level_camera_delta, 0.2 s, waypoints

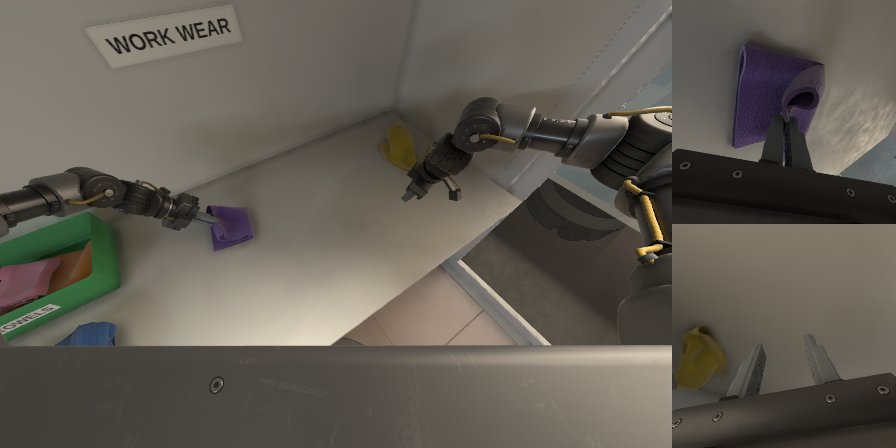R 232 523 475, -12 94 32, -59 20 -79, 46. L -400 599 414, 53 82 22, 75 -58 31, 5. Base. Head 0 56. Camera 668, 0 83 56, 100 0 0

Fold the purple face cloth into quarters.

R500500500 L494509497502499495495 B500500500
